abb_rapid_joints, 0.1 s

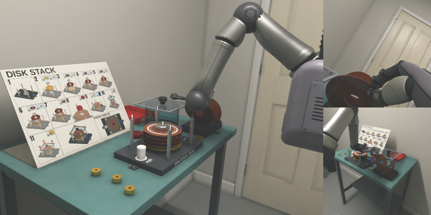R joints 133 -9 25 113 99 97 2, 451 -186 138, 36 -64 -68, -11 -75 65, 0, tips 12 35 104, 20 44 105, 7 44 105, -8 36 47. Torso joints 767. Base. Camera 48 737 388, 52 -81 -27, -84 -55 5
MoveAbsJ [133.0,-8.7,24.5,112.8,98.5,96.6,1.8], vmax, fine, tool0;
g_MoveTo 0.0;
Set_thumb [11.8,34.6,103.6];
Set_index [19.9,43.9,105.0];
Set_middle [6.6,44.0,105.1];
Set_ring [-8.3,35.8,47.3];
Set_torso [767.1];
Set_base [0.0,0.0,0.0];

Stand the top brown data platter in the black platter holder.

MoveAbsJ [138.2,-1.3,24.5,117.3,96.4,90.8,0.6], vmax, fine, tool0;
Set_thumb [13.2,49.8,96.9];
Set_index [18.1,37.3,102.1];
Set_middle [4.4,36.9,101.3];
Set_ring [-8.3,35.4,47.2];
Set_base [0.1,-0.1,0.0];
